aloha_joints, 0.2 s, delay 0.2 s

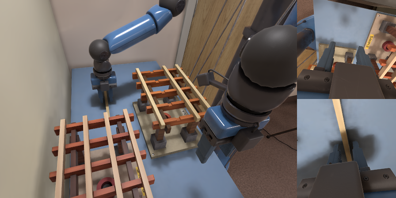R joints -15 16 57 0 -72 -72, 489 -102 786, 0 0 -100, 100 -4 0, 29. L joints 28 -16 128 0 -112 62, 300 330 982, 0 0 -100, 100 0 0, 50. Torso joints 816. Base. Camera 515 464 1299, -27 -69 -68, -95 30 8
[0.481, -0.271, 2.225, 0.002, -1.953, 1.088, 0.53, -0.269, 0.273, 0.991, 0.004, -1.262, -1.264, 0.31, 0.816, 0.000, 0.000, 0.000]

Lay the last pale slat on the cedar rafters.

[0.481, -0.271, 2.225, 0.002, -1.953, 1.088, 0.53, -0.269, 0.292, 0.924, 0.004, -1.214, -1.264, 0.00, 0.816, 0.000, 0.000, 0.000]
